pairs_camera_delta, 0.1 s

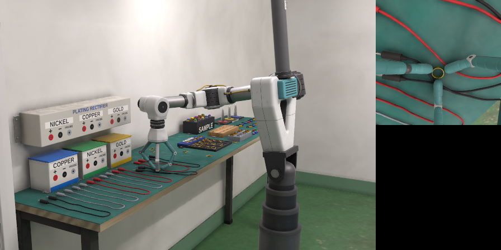R -123 209 1821, 0 98 20, 88 9 -46, 23, tips 0 -17 168, 16 9 167, -16 9 167. Base. Camera 542, 0 -98 -19

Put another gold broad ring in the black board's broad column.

position x=+0 y=+1 z=+1 rotation rx=+0.3 ry=+0.1 rz=+0.0 grip=-9 thumb thumb_x=+0 thumb_y=+5 thumb_z=+0 index index_x=-4 index_y=-3 index_z=+0 middle middle_x=+4 middle_y=-2 middle_z=+0 | base forward=+0 left=+0 turn_left=+0.0
